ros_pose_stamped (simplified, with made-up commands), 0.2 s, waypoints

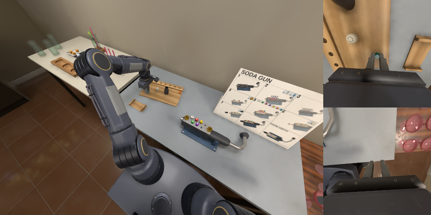R 267 -420 182, 0 0 -100, -1 -100 0, 20. L 459 440 28, 0 0 -100, -100 -3 0, 13. Base. Head 33 54. Camera 33 39 620, 49 31 -81, 54 -84 0
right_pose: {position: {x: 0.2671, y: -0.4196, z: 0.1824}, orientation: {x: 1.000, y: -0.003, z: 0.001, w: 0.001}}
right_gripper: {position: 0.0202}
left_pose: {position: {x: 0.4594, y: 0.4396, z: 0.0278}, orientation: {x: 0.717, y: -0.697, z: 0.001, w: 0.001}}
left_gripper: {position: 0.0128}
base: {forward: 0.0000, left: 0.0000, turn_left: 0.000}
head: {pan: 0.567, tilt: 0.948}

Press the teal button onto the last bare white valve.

right_pose: {position: {x: 0.2669, y: -0.4205, z: 0.1821}, orientation: {x: 1.000, y: -0.003, z: 0.001, w: 0.000}}
left_pose: {position: {x: 0.4592, y: 0.4371, z: 0.0543}, orientation: {x: 0.721, y: -0.693, z: 0.000, w: 0.000}}
left_gripper: {position: 0.0003}
base: {forward: 0.0003, left: -0.0002, turn_left: -0.001}
head: {pan: 0.562, tilt: 0.947}
